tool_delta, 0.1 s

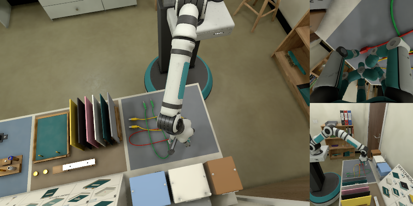R 113 870 227, 35 93 6, -20 1 98, 24, tips 0 -22 146, 26 -8 108, 11 15 147, -11 15 147, 20 6 94. Base. Camera 927, -3 91 40, 100 4 0

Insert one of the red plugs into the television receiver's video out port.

R507500520500500501499i500500500m500500500r500500500l500500500 B500500500
